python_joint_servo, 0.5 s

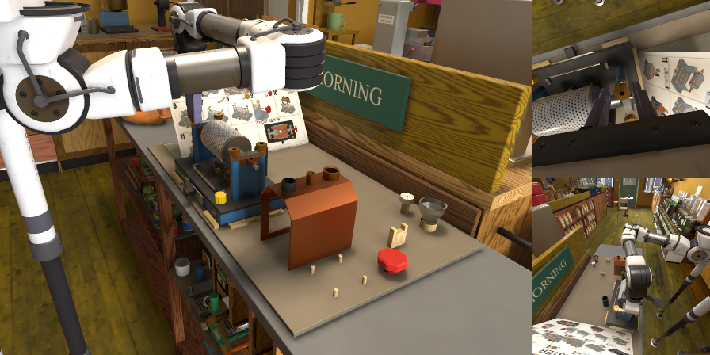R joints 1 94 -83 120 -84 94 -75, 452 358 177, 0 0 -100, -25 97 0, 34. Torso joints 665. Base. Camera 395 -601 494, 22 86 -46, 97 -24 2
arm.servo_j([0.018, 1.634, -1.457, 2.100, -1.459, 1.636, -1.302])
arm.gripper.move(0.034)
torso.move(0.665)
base.move(0.000, 0.000, 0.000)

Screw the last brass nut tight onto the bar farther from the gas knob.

arm.servo_j([0.012, 1.604, -1.421, 2.095, -1.465, 1.681, -2.511])
torso.move(0.657)
